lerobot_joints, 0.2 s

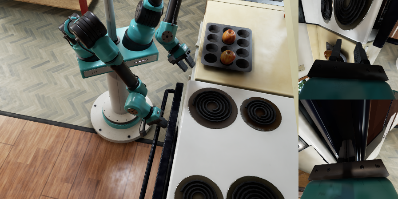R joints -21 53 114 -37 -22 86, 641 84 849, 39 65 -65, -34 -55 -76, 0. L joints -15 16 133 78 -54 52, 469 264 1021, 64 46 -62, -34 -55 -76, 36. Camera 1237 -218 1987, -54 20 -82, 32 95 2
{"right_j1.pos": -20.8, "right_j2.pos": 53.2, "right_j3.pos": 113.7, "right_j4.pos": -36.9, "right_j5.pos": -22.3, "right_j6.pos": 86.1, "right_grip.pos": 0, "left_j1.pos": -15.2, "left_j2.pos": 15.7, "left_j3.pos": 132.7, "left_j4.pos": 78.4, "left_j5.pos": -53.5, "left_j6.pos": 52.1, "left_grip.pos": 39}

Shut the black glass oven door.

{"right_j1.pos": -21.7, "right_j2.pos": 54.2, "right_j3.pos": 111.3, "right_j4.pos": -38.0, "right_j5.pos": -20.8, "right_j6.pos": 88.4, "right_grip.pos": 5, "left_j1.pos": -15.2, "left_j2.pos": 15.7, "left_j3.pos": 132.6, "left_j4.pos": 78.4, "left_j5.pos": -53.5, "left_j6.pos": 52.1, "left_grip.pos": 39}
